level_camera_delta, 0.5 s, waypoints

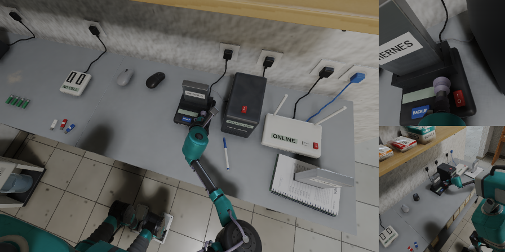R 13 637 309, 17 52 84, 93 19 -30, 40. Camera 725, -6 93 37, 100 7 0

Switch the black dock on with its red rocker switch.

R511529498471490482500
